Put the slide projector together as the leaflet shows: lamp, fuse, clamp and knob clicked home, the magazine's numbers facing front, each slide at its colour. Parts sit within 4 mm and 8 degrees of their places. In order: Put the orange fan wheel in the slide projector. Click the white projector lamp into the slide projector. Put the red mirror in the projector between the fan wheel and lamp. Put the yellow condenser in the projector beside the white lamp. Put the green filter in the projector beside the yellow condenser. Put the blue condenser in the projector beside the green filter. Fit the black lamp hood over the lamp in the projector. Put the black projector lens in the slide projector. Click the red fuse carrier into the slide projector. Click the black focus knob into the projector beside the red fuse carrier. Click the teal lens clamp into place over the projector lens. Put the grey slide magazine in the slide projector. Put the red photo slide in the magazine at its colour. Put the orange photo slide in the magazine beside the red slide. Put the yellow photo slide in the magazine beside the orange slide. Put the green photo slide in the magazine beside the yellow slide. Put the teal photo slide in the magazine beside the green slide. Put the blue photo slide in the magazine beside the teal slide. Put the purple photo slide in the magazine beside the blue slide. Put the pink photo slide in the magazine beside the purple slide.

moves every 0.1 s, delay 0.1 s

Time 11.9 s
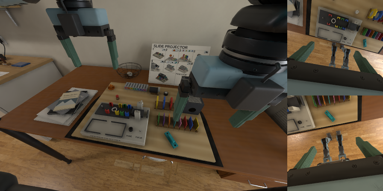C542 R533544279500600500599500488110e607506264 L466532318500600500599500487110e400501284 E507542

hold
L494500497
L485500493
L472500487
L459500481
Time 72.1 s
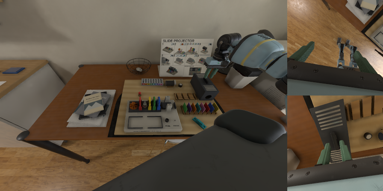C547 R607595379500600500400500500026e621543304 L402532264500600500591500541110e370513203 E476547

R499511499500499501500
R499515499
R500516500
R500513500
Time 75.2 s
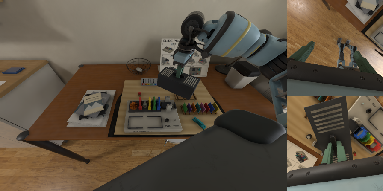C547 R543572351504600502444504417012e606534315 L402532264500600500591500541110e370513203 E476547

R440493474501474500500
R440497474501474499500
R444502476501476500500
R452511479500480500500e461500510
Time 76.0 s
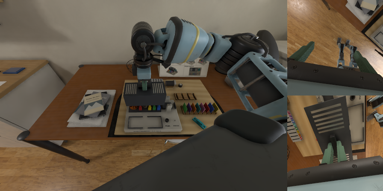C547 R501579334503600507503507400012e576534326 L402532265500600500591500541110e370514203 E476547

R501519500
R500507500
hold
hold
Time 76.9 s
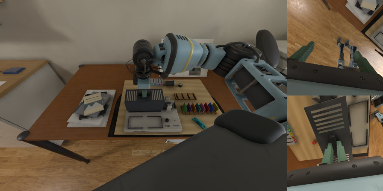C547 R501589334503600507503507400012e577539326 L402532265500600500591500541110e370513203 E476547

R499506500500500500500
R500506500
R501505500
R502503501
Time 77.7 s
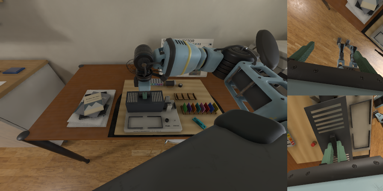C547 R502593335502600504502504400012e577542326 L402532265500600500591500541110e370513203 E476547

R501506503496500501500
R500504501497500501500
R500500500
hold
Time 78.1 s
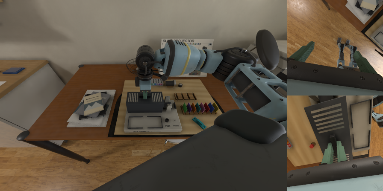C547 R502595336500600499502499400012e578544326 L402532265500600500591500541110e370513203 E476547

R500500500500500500500
R500501500500500500540
R500500500500500500540
R500500500500500500540
R500500500500500500540
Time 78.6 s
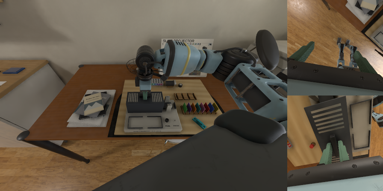C547 R502595336500600499502499400026e578544326 L402532265500600500591500541110e370513203 E476547

hold
hold
R500498500
R500489500
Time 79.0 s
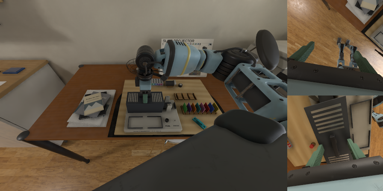C547 R502595336500600499502499400066e578544326 L402532265500600500591500541110e370513203 E476547

R503480503
R515478516
R530482531
R539494540
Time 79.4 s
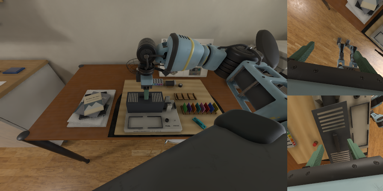C547 R505588339500600499502499400066e580541326 L402532265500600500591500541110e370513203 E476547

R542506543e524501493
R543514543500499499500e521503493
R543517543e519505493
R543519543
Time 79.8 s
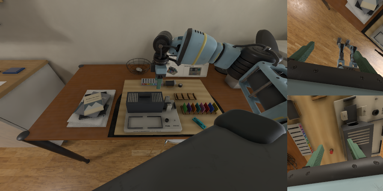C547 R523589357500600499503499400066e591541323 L402532265500600500591500541110e370514203 E476547

R542519543
R542519543
R542520542
R541519541501499500500
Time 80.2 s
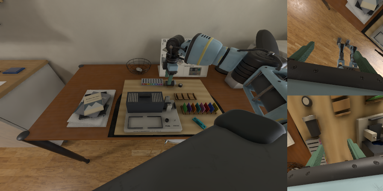C547 R542597376500600499503499400066e595544321 L402532265500600500591500541110e370513203 E476547

R537519538
R525520526
R511519513
R503511505
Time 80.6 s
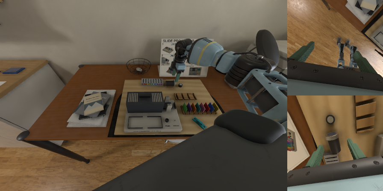C547 R557606392499600500504500400066e591548322 L402532265500600500591500541110e370513203 E476547

R500503501500500499500
hold
hold
hold
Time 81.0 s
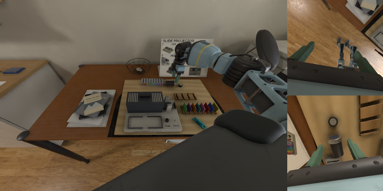C547 R558608393500600500504500400066e590549323 L402532265500600500591500541110e370513203 E476547

hold
R500507500501501501500
R500514501
R501518500500501500500
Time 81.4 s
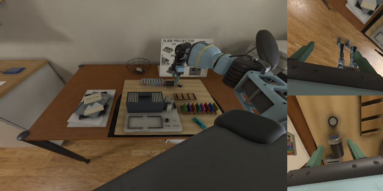C547 R558611393500600500503500400066e590550323 L402532265500600500591500541110e370513203 E476547

R500519500
R500519500
R500516500
R500509499
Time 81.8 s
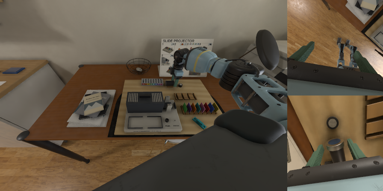C547 R558619393500600500502500400066e589553323 L402532265500600500591500541110e370513203 E476547

hold
R500500500
hold
R500500500500500500492
hold
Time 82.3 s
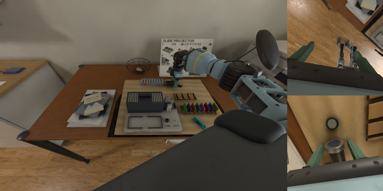C547 R558620393500600500502500400066e589554323 L402532265500600500591500541110e370513203 E476547

R500500500500500500492
R500500500500500500492
R500500500500500500492
R500500500500500500492
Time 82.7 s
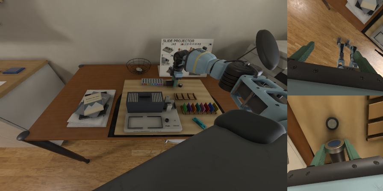C547 R558620393500600500502500400050e589554323 L402532265500600500591500541110e370513203 E476547

hold
R500500500500500500492
R500498500
R500488499
R499477496
R496470484
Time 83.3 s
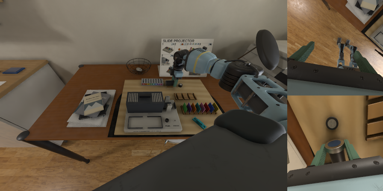C547 R558618393500600500502500400049e589553322 L402532264500600500591500541110e370513203 E476547

R491467470
R489468458500500499500e532483486
R487472449500500498500
R485475443499500498500
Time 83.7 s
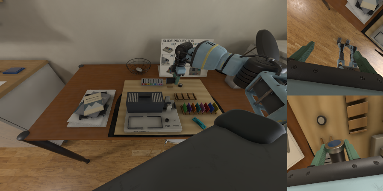C547 R555605381501600501502501400049e600547318 L402532265500600500591500541110e370513203 E476547

R484476441499500498500
R484475440499500498500
R484475440499500498500
R487487448499500498500
